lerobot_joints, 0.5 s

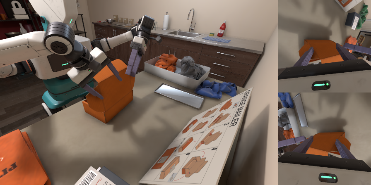R joints 114 24 -93 72 -46 80 -121, 500 -3 203, -8 54 -84, -18 -83 -52, 99. L joints 119 52 -95 93 -51 80 -109, 475 153 203, 9 -54 -84, 42 -74 52, 100. Torso joints 206. Base. Camera 891 -269 495, -53 63 -57, 75 66 2
{"right_j1.pos": 113.9, "right_j2.pos": 24.5, "right_j3.pos": -93.4, "right_j4.pos": 72.2, "right_j5.pos": -46.1, "right_j6.pos": 80.4, "right_j7.pos": -121.1, "right_grip.pos": 78, "left_j1.pos": 119.1, "left_j2.pos": 52.2, "left_j3.pos": -95.4, "left_j4.pos": 93.3, "left_j5.pos": -50.7, "left_j6.pos": 79.7, "left_j7.pos": -109.2, "left_grip.pos": 78, "t1.pos": 205.7, "forward.pos": 0.0, "left.pos": 0.0, "turn_left.pos": 0.0}

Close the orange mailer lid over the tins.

{"right_j1.pos": 111.5, "right_j2.pos": 26.8, "right_j3.pos": -92.0, "right_j4.pos": 74.0, "right_j5.pos": -44.5, "right_j6.pos": 77.4, "right_j7.pos": -120.8, "right_grip.pos": 78, "left_j1.pos": 116.6, "left_j2.pos": 55.0, "left_j3.pos": -94.4, "left_j4.pos": 95.0, "left_j5.pos": -48.9, "left_j6.pos": 75.8, "left_j7.pos": -109.8, "left_grip.pos": 78, "t1.pos": 205.8, "forward.pos": 0.1, "left.pos": 0.0, "turn_left.pos": 0.0}
